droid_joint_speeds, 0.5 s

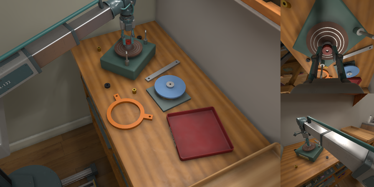R joints -15 99 172 172 0 -99 -62, 816 207 143, 0 0 -100, 97 -23 0, 29. Torso joints 614. Base. Camera 419 -774 916, 28 60 -75, 90 -44 -1

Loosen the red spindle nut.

[0.00, 0.00, 0.000, 0.000, -0.01, 0.00, -2.18, 1.00, 0.000, 0.000, 0.000, 0.000]
